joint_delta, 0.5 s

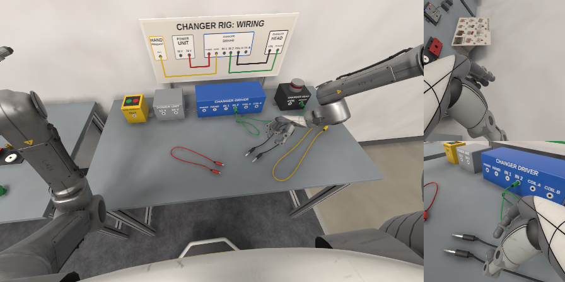R joints 93 71 -136 95 -159 -28 -73, 525 -315 64, -30 47 -83, 88 48 -5, 11, tips 17 32 122, 18 70 123, 6 47 80, -11 43 71. L joints 28 17 14 141 -17 -94 119, 557 450 441, 100 -6 5, -7 -95 31, 104, tips 9 10 133, 25 -112 135, 7 -113 135, -11 -113 131. Torso joints 756. Base. Head -7 53. Camera 129 -10 626, 60 -7 -80, -12 -99 0

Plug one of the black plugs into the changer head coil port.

R505461477515526533406501i500500500m500500500r500500500 L499500500500501501500500 B500500500
